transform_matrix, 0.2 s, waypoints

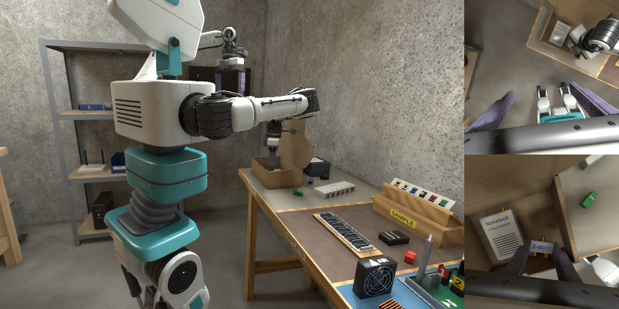R 535 -87 61, 0 0 -100, -85 -52 0, 49. L 430 95 389, 0 0 -100, 0 -100 0, 128. Base. Camera -342 -677 422, 69 67 -26, 70 -72 2
right matrix: 0.525 -0.851 -0.002 0.535 -0.851 -0.525 0.003 -0.087 -0.003 0.001 -1.000 0.061; gripper: 0.049
left matrix: 1.000 0.002 0.000 0.430 0.002 -1.000 -0.001 0.095 0.000 0.001 -1.000 0.389; gripper: 0.128
base: 0.000 0.000 0.000

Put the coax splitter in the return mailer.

right matrix: 0.524 -0.851 0.000 0.535 -0.851 -0.524 0.003 -0.087 -0.003 -0.002 -1.000 0.019; gripper: 0.041
